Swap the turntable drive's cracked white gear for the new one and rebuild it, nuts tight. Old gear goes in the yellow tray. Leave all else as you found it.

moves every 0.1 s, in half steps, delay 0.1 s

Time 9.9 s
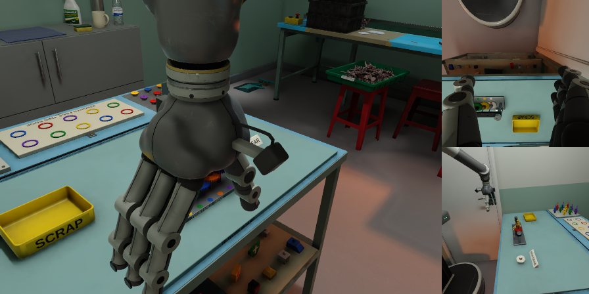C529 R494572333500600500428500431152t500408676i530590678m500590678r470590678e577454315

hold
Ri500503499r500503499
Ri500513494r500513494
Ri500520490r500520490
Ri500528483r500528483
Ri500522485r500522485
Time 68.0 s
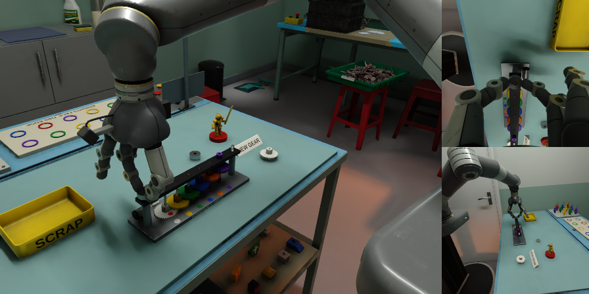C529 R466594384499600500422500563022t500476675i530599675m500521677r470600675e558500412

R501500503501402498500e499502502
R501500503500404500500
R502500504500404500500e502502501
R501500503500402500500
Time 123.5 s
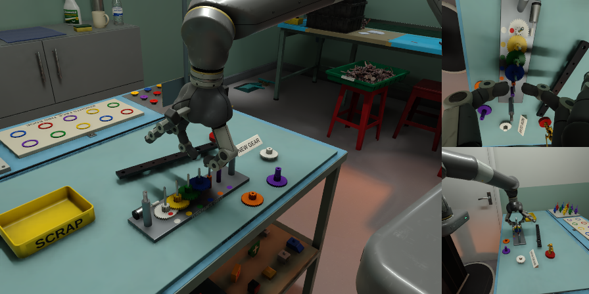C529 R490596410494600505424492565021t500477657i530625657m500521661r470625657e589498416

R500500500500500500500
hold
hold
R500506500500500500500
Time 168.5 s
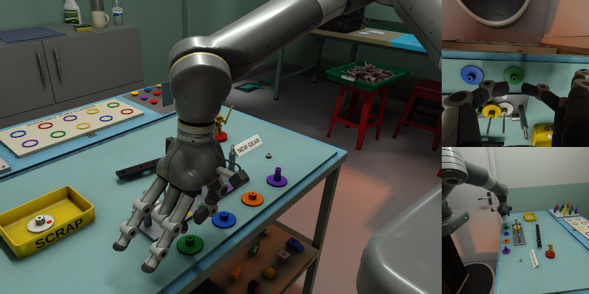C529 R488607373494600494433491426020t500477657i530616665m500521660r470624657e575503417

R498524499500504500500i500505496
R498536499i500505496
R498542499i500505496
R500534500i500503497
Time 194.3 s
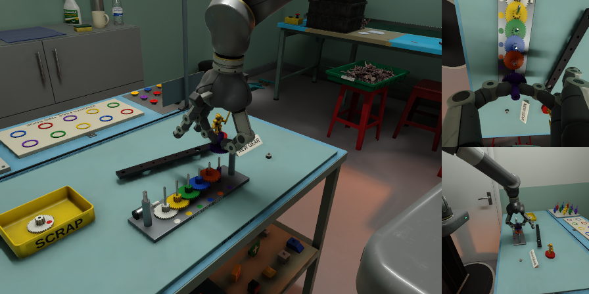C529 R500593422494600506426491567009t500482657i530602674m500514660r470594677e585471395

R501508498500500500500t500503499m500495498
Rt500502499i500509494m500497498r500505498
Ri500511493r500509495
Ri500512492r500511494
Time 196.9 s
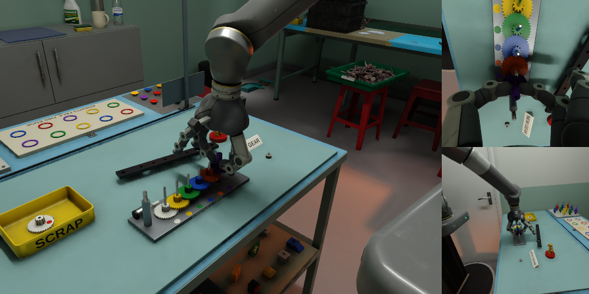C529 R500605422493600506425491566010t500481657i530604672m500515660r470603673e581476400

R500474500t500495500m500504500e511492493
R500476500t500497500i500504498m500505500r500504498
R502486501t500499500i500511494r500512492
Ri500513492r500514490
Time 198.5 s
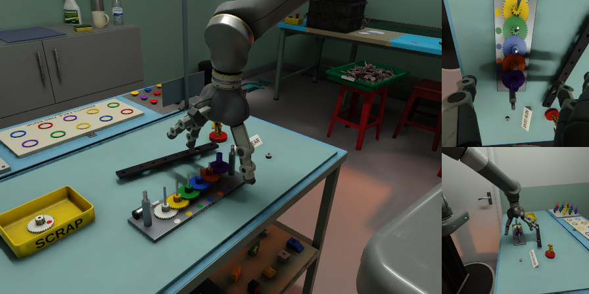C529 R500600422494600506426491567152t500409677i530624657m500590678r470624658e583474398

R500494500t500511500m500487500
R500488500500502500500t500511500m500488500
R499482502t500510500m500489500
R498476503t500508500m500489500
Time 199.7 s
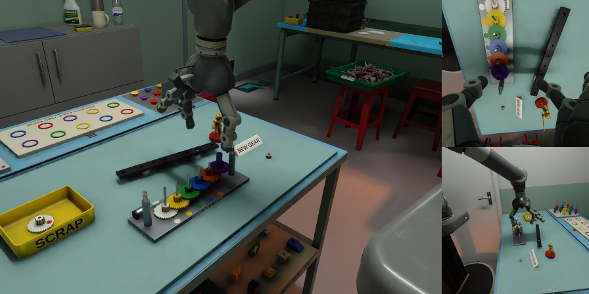C529 R491586428495600505431493572094t500434676i530624657m500551678r470623658e579473397

R441516541498514499500t500510500m500488500
R444522541498514499500t500510500m500488500
R450536535498512499500t500509500m500489500
R459546528500510500500t500511500m500495500
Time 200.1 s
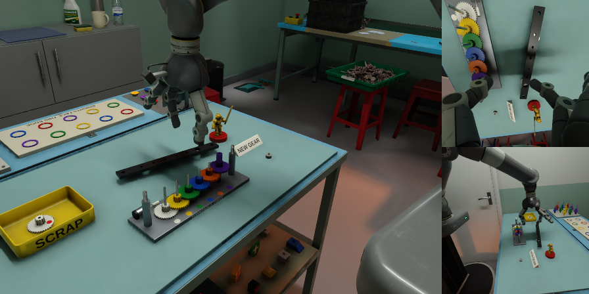C529 R479589437497600503440496580069t500445676i530624657m500537678r470623658e566482403

R467546522500508500500t500512500m500496500
R475542517500506500500t500512500e474540519
R484538511t500512500
R491534506t500501500m500498500
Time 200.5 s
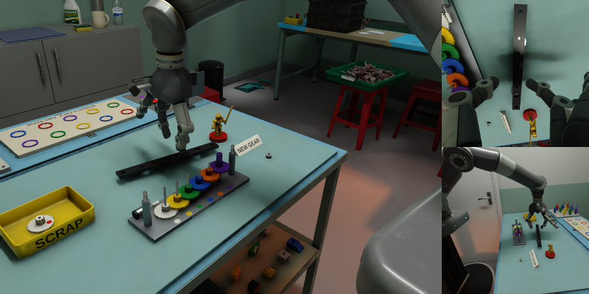C529 R471599442499600502445497583050t500457676i530624657m500531678r470623658e557492407

R496524502502500501500t500506498i500497503m500488497r500499500
R500516500t500505500i500501500m500499500r500501498
R500510500t500505500m500502500
R500506500t500504500i500501499
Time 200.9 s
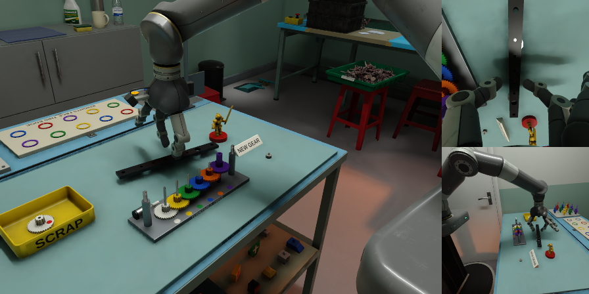C529 R470605443498600503445497584036t500464675i530624658m500524677r470620661e556496409

Rr500505496
Rt500502500
Ri500503498
Rr500504496
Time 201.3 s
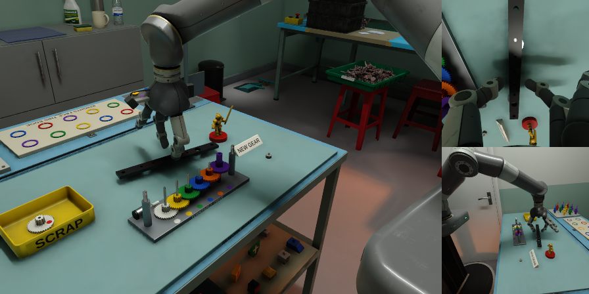C529 R470605443498600503445497584038t500468676i530622659m500529678r470621660e555496409

R500502500i500502498
R502510501
R502518501500498500500r500504496
R500528500
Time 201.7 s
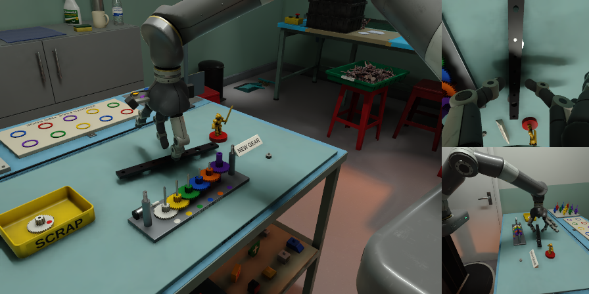C529 R470606443498600503445497584037t500468676i530625656m500529678r470622660e555496409

R500530500
R500522500
R500512500t500505500m500496500r500503497
R500504500500496500500t500511500m500489500
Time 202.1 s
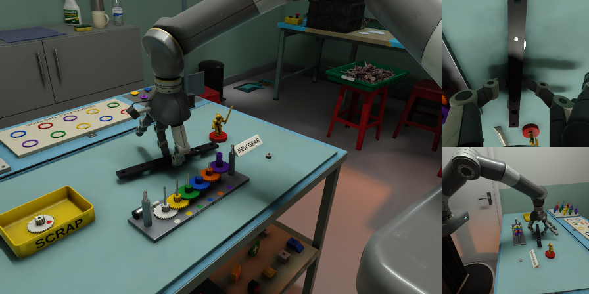C529 R470612443498600503445497583037t500468676i530625656m500529678r470622660e554499410

Rt500512500m500489500
R500500500500498500500t500501500m500499500
Rt500506498i500497503m500490496r500502498
Rt500514494i500493506m500476489r500499501
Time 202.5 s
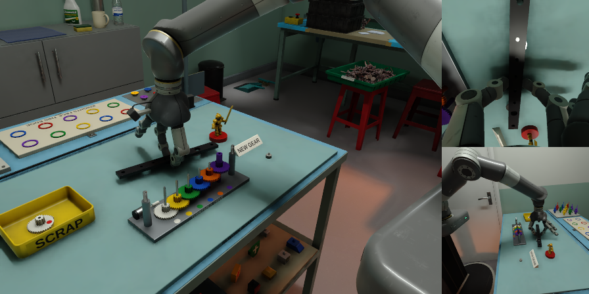C529 R470613443498600503443497582023t500476676i530625656m500522679r470621660e554500411

Rt500522490i500493506m500466483r500495504
R500498500i500492506m500469485r500493506
R500496500t500523491i500492506m500468485r500492506
R501490498t500522491i500492506r500493505
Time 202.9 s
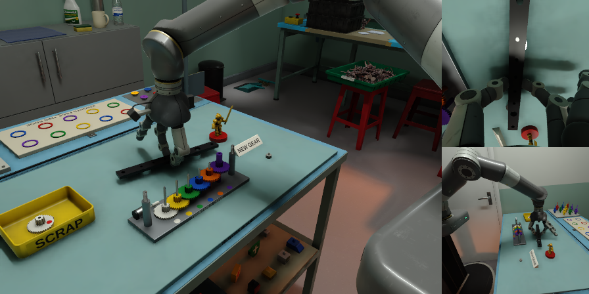C529 R470613443498600503443497582019t500477675i530618663m500520677r470616664e554500411

R502476497i500492505m500467485
R504458490500498500500i500492505r500499501e517476492
R515440469500494500500i500492505e530458486
R529428443500490500500i500492505m500467484
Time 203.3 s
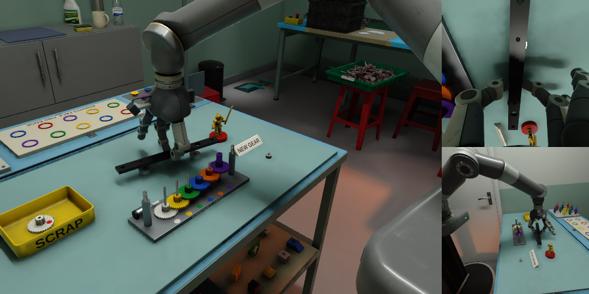C529 R470608442498600503442497582019t500478675i530608670m500520677r470607671e556497409

R541428412500484500500i500492504
R549440394500482500500
R553468389498482499500e550436458
R549490399498482499500i500496501r500499500e542456467
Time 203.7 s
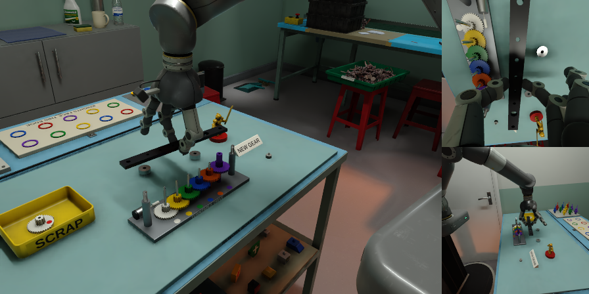C529 R479593425497600504434495575019t500478675i530598675m500520677r470608670e567480401

R535500425498488499500e526472476
R522502453497492498500r500498501
R509504478r500495503
R503508495
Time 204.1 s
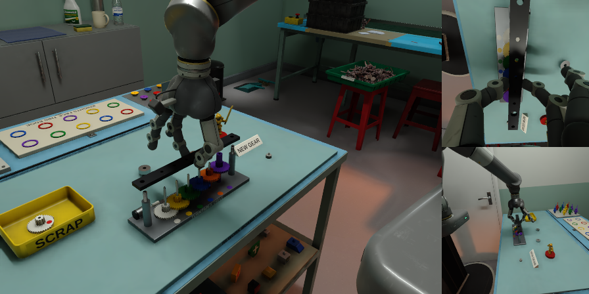C529 R487592408497600503427496568019t500478675i530594676m500520677r470607671e573472395

hold
hold
hold
hold
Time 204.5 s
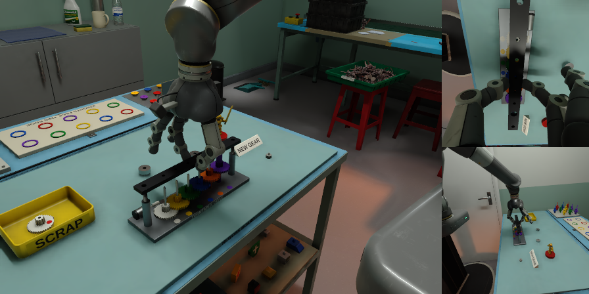C529 R487593407498600502427497568019t500478675i530594676m500520677r470602673e573473395

R500502500
R500506500
R500508500
R500510500
R500510500
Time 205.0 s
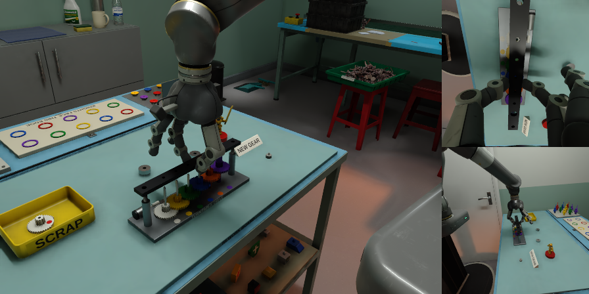C529 R487594407498600502427497568019t500478675i530594676m500520677r470602673e573473396

R500510500
R500508500
R500508500
R500510500
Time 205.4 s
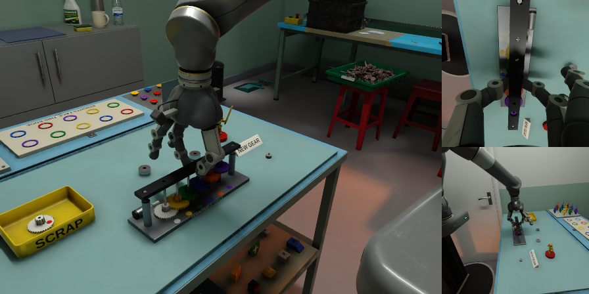C529 R487596408498600502427497568019t500478675i530594676m500520677r470602673e572474397

R500510500
R500510500
R500510500
R500508500502500501500
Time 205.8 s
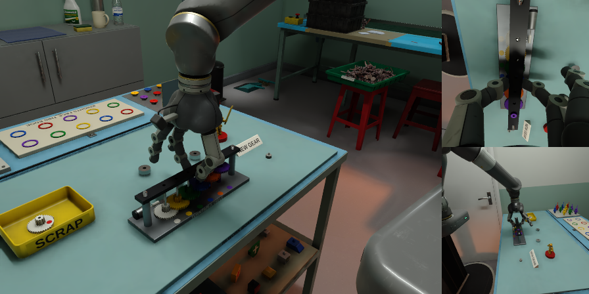C529 R487599407498600502427497568019t500478675i530594676m500520677r470602673e571475397

R500506500
hold
hold
R500500500500498500500t500515494m500476490r500499500
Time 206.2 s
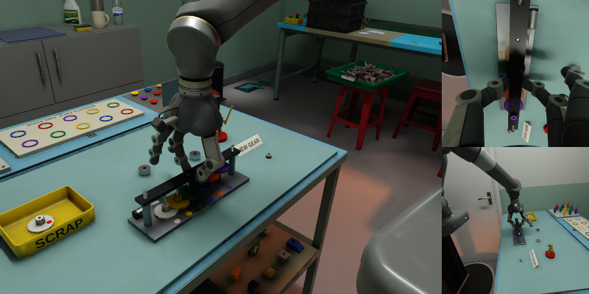C529 R487600408497600503427496568019t500478675i530594676m500520677r470602673e571475398

R500500500500496500500t500504499m500493498
R500500500500494500500t500499500m500501500r500501500
Rt500498500m500502500
R500492500500502500500t500497500m500503500
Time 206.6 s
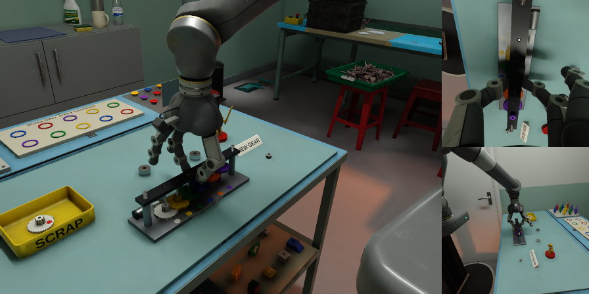C529 R487600407497600503424496565023t500476675i530594676m500522677r470603673e571475398

R500478500500506500500t500500499m500499500
R500460500t500495500i500506498m500505500r500503498
R500452500t500494500i500518491m500506500r500507495e516482486
R496466502498496499500t500494501i500520489r500515489
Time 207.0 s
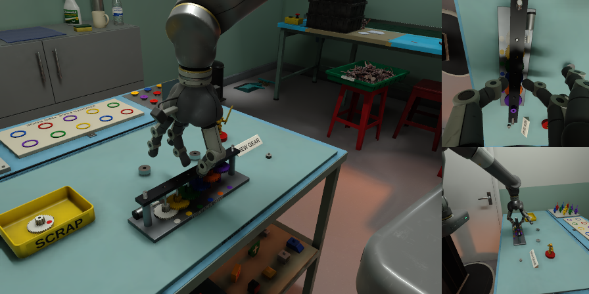C529 R487593408497600503426496567028t500473675i530598675m500525677r470604673e572473395

R488486511498486499500t500496501i500518489m500504501
R469498528498460499500i500513490r500512490
R450500542499436497500t500498500i500509492r500509493
R442504548499426497500i500506495r500507494e464558543
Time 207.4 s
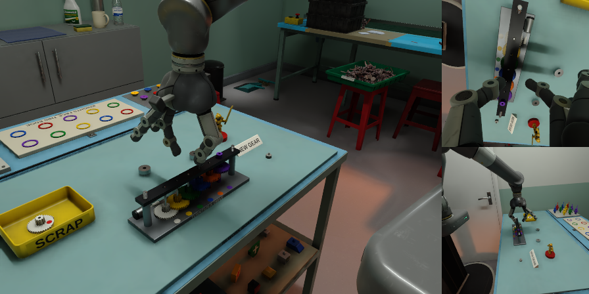C529 R482590412497600501413497550038t500468676i530619662m500530678r470619662e572474397

R438506551501424498500t500499500i500504497e463566545
R437522552500422500500e454568540
R435544551500418500500r500504496e439572533
R435560551503418499500r500505496e435576525
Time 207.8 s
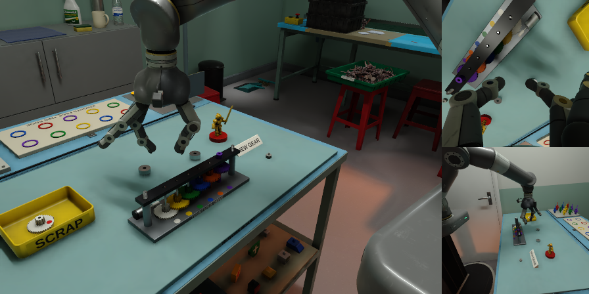C529 R469594423499600499400499493040t500467676i530625657m500530678r470620661e563488406

R438562551503420499500e435578518
R450548542503434499500
R469528528503458499500r500501499
R484510514503480502500
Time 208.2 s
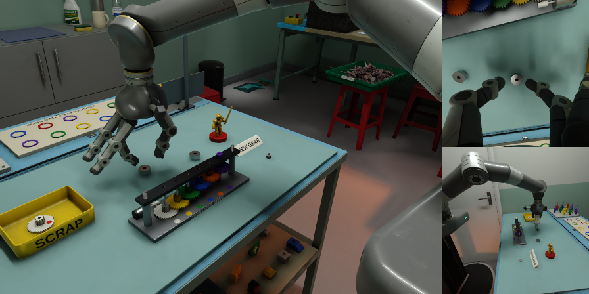C529 R456605433501600499418500443040t500467676i530624657m500530678r470625657e549505411

hold
hold
hold
R500500500500500500500
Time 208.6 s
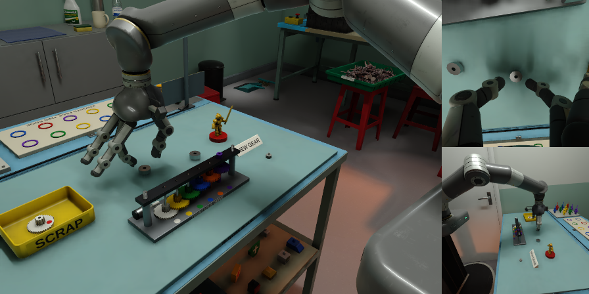C529 R455606434500600500421500439040t500467676i530624657m500530678r470625657e547507411

R500500500
R500504500
R499512497500502500500
R499524497
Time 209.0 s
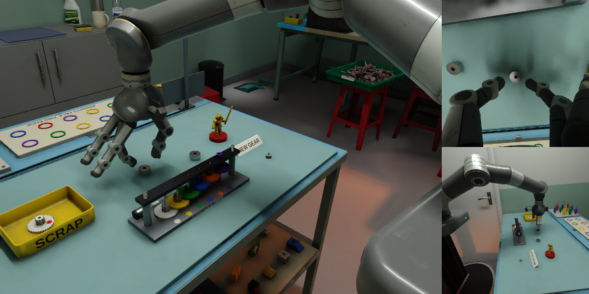C529 R455607434500600500421500439040t500467676i530624657m500530678r470625657e547507411

R498534499499502502500
R500532500
R502520501
R500508500t500508500m500494500
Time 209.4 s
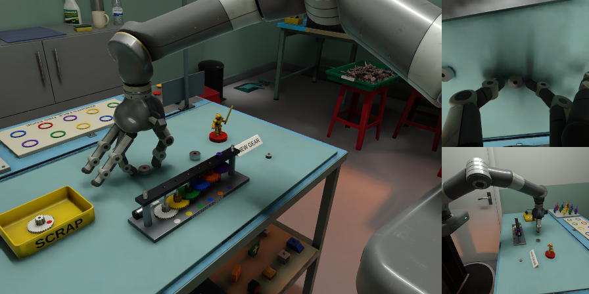C529 R455613433499600499420499440040t500467676i530624657m500530678r470625657e546510412

R500502500500498500500t500510500
R500500500500496500500t500505500m500494500
Rt500505500m500494500
Rt500501499m500496498r500499501
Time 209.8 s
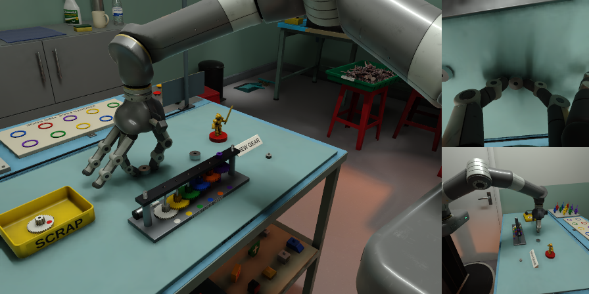C529 R455614433499600499421499439027t500474676i530624657m500525679r470625657e546510412

Rt500504498i500497503m500492497r500496504
Rt500507498i500492506m500489496r500493506
R500494500t500507498i500491508r500491507
R500486500t500508498i500492506r500490508
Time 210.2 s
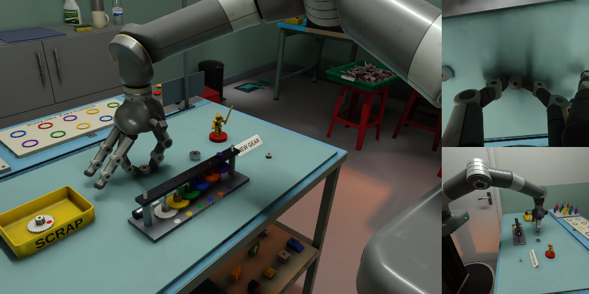C529 R455614433499600499421499439024t500475675i530619662m500523678r470619662e546510412

R501466494500492500500i500492506m500489497r500493505
R504440482500478500500i500492505e516468493
R508418465500456500500i500492505r500498501e524454489
R511408448500432500500i500492505r500497502e527442484
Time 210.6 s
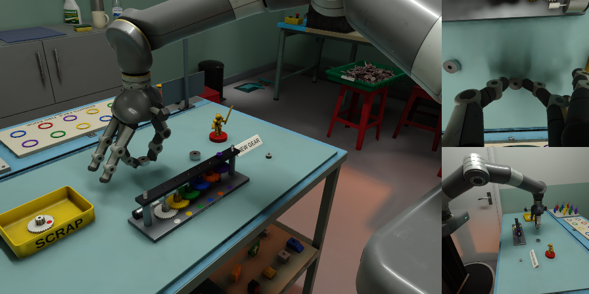C529 R455604431499600499429499429024t500476675i530609669m500523678r470609669e547506411

R514418436500418500500i500492505r500495503e525444483
R515442431501414498500i500493504e522456483
R515468431501412498500e516470489
R516488430499412497500i500497501r500497501e513482494
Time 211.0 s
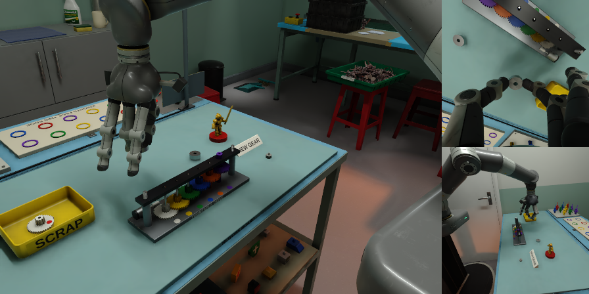C529 R459589417499600500483500401024t500476675i530601674m500523678r470605672e553495407

R516498430498412499500e511488497
R515500431498412499500i500497501r500497502e511490497
R515498431500412500500i500496501r500495502e509490496
R515500431500412500500e507492497
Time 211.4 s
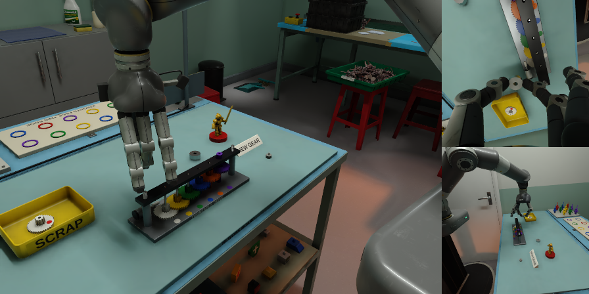C529 R462588401500600500549500413024t500476675i530597675m500523678r470602673e556491406

R515500431500416500500e504494498
R514500436498420499500r500497501e501496498
R510506450498436499500e498500499
R506512468500460500500e497504501
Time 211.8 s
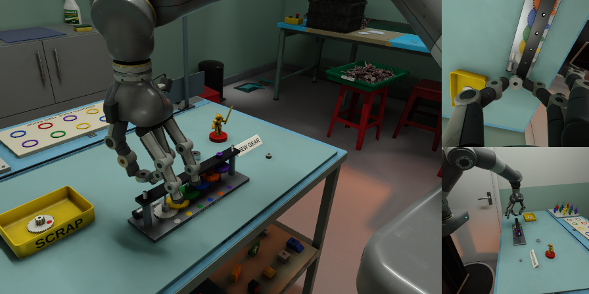C529 R465588387500600500591500458024t500476675i530594676m500523678r470596675e558489405

R502512485500482500500
hold
R500500500498500499500
hold
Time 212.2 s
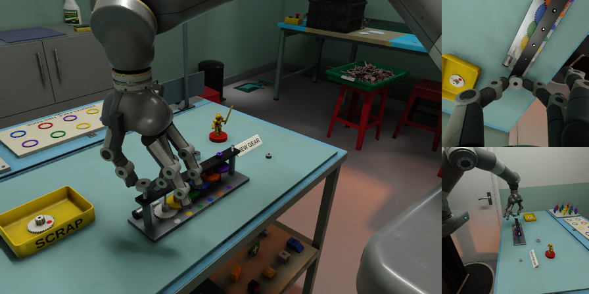C529 R466590384500600500596500470024t500476675i530594676m500523678r470595676e557490405

hold
Re505508508
Re506522518
Re507536526
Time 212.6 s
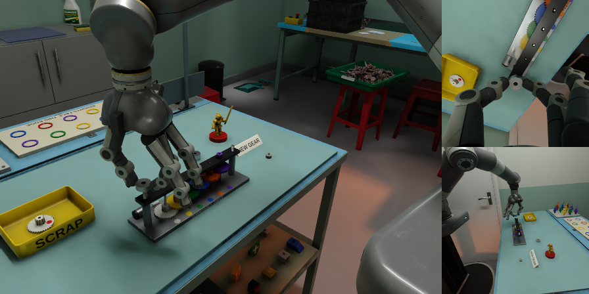C529 R465590384500600500595500470024t500476675i530594676m500523678r470595676e557490406

R502500501e506540528
Re505534522
hold
hold
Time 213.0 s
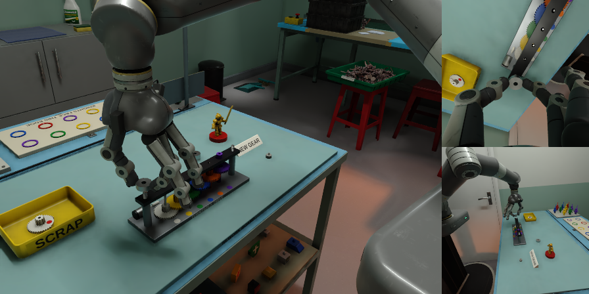C529 R466590384500600500595500470024t500476675i530594676m500523678r470595676e558498411

hold
R500500500
R502502504
R503506502
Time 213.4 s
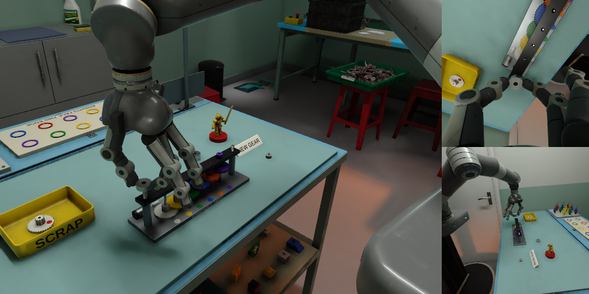C529 R466590384500600500595500470024t500476675i530594676m500523678r470595676e558499411

R502508501
R500510500
R500510500
R500510500
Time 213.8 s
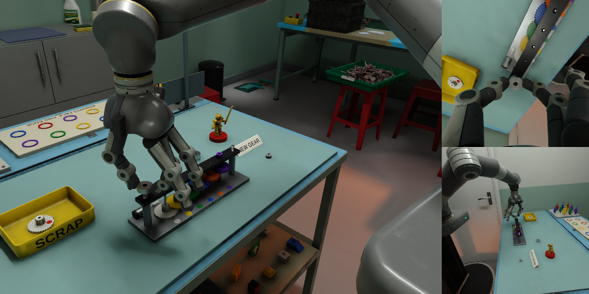C529 R466592385500600500595500470024t500476675i530594676m500523678r470595676e558499412

R500508500
R500506500
hold
hold
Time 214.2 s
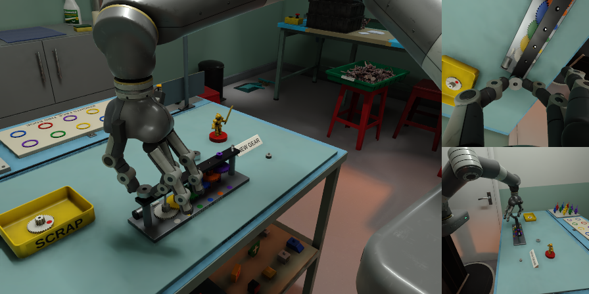C529 R466594384500600500595500470023t500476675i530594676m500522678r470595676e557500412

R502500501500540500500e504508505
R502500501500582500500
R500500500500598500500e502504504
R500500500502598501500
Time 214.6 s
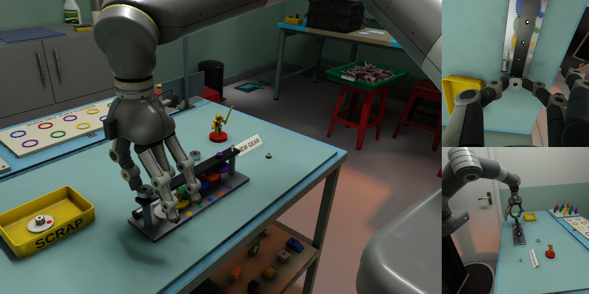C529 R466594384500600500576499436024t500475675i530594676m500522678r470595676e558501412

R502500501502596501500e503502502
R500500500500598500500
R500500500500598500500e501504503
R500500500500596500500
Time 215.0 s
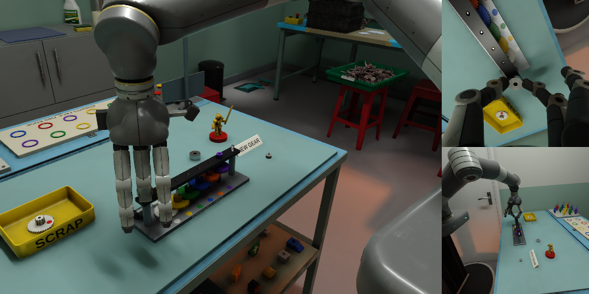C529 R466594384500600500512500401023t500476675i530594676m500523678r470595676e558501413

R500500500499596502500e503504502
R502500501500598500500
R502500501500598500500e501504503
R500500500500598500500
